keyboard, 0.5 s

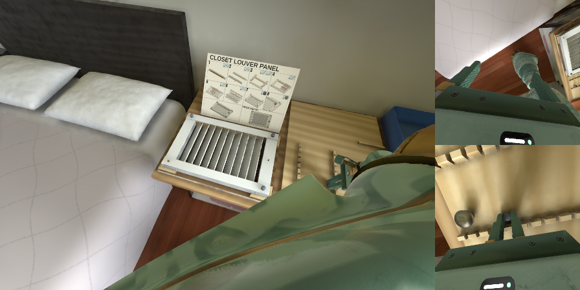R 462 707 284, -24 97 8, 30 0 95, 16. L -537 147 59, 0 100 0, 88 0 47, 110. Base. Head -28 56. Camera 1516, 0 83 56, 100 0 0

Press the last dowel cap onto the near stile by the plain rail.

R> a1 r35 w1 x16
